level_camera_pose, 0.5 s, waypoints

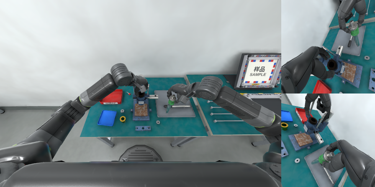R 194 466 316, 0 100 0, -51 0 86, 28, tips 16 25 124, 25 68 126, 7 68 125, -10 43 56, -22 42 50. L 2 449 358, 0 100 0, -66 0 -75, 48, tips 15 -15 125, 24 -78 125, 6 -79 126, -10 -40 66, -21 -39 59. Base. Head 0 52. Camera 1444, 0 79 61, 100 0 0
R548617329500600500449500586028t500500500i500500500m500500500r500500500l500500500 L500612340500600500434500425048t500500500i500500500m500500500r500500500l500500500 B500500500 E500500

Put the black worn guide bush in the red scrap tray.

R548616329500600500449500586014t501530490i497483495m499487495 L501617340500600500434500425048
